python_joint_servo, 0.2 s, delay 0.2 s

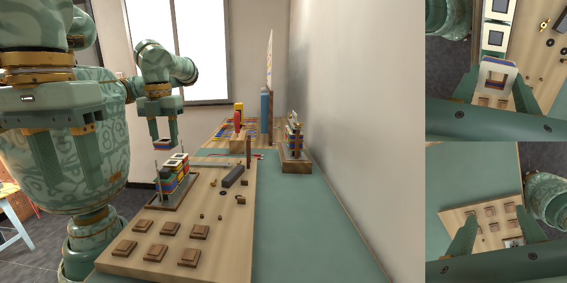R joints 137 71 -112 112 148 -122 -8, 420 -366 236, 0 0 -100, -100 -1 0, 57. L joints 109 0 -85 90 138 -116 35, 408 -76 196, 0 1 -100, 100 -8 0, 47. Torso joints 294. Base. Camera 665 -562 348, -24 93 -29, 97 23 -7
right.servo_j([2.393, 1.233, -1.959, 1.954, 2.588, -2.124, -0.145])
right.gripper.move(0.057)
left.servo_j([1.895, -0.007, -1.491, 1.569, 2.415, -2.032, 0.618])
left.gripper.move(0.047)
torso.move(0.294)
base.move(0.000, 0.000, 0.000)

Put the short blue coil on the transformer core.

right.servo_j([2.393, 1.235, -1.958, 1.955, 2.589, -2.124, -0.146])
left.servo_j([1.820, -0.046, -1.543, 1.579, 2.286, -1.940, 0.688])
left.gripper.move(0.042)
